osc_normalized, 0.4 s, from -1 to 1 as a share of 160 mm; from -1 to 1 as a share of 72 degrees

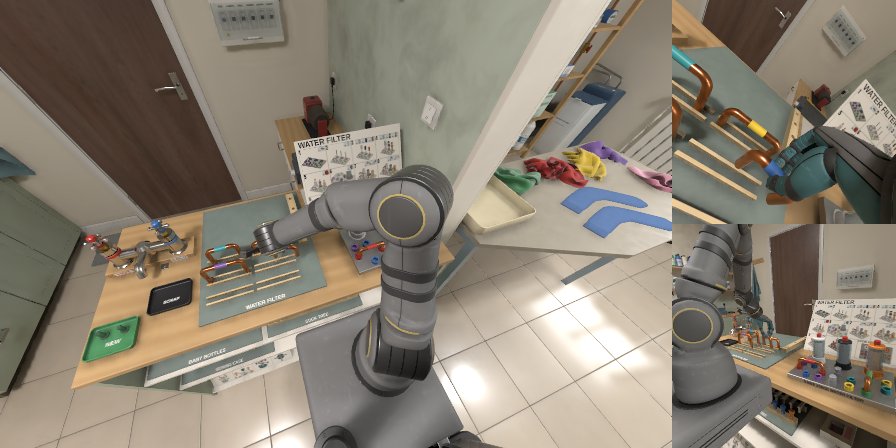R 429 166 961, 0 1 -100, 98 -21 0, 10, tips 13 28 105, 17 50 105, 3 50 105. Base. Head -19 51. Camera 11 134 1546, 60 -20 -78, -32 -95 0

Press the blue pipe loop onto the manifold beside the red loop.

[-0.082, -0.368, 0.094, -0.003, -0.002, -0.213, 1.00, 0.000, 0.000, 0.000, 0.000, 0.000, 0.000, 0.000, 0.000, 0.000, 0.000, 0.000, 0.000, 0.000, 0.000]
